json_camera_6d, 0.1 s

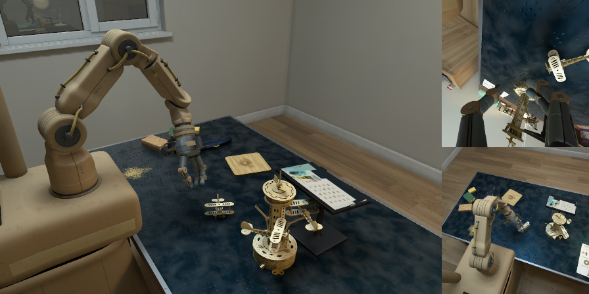R -71 95 915, 20 97 -9, 46 -1 89, 32, tips 0 -24 122, 10 23 123, -10 23 123. Camera 1399, -1 -89 -46
{"arm": {"position": [-0.071, 0.095, 0.915], "rotation": [-0.863, 0.225, 0.452, 0.462, -0.012, 0.887], "gripper": 0.032, "thumb": [0.000, -0.024, 0.122], "index": [0.010, 0.023, 0.123], "middle": [-0.010, 0.023, 0.123]}}

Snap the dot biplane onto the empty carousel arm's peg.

{"arm": {"position": [-0.054, 0.103, 0.951], "rotation": [-0.904, 0.361, 0.227, 0.193, -0.129, 0.973], "gripper": 0.033, "thumb": [0.000, -0.024, 0.122], "index": [0.010, 0.024, 0.123], "middle": [-0.010, 0.024, 0.123]}}
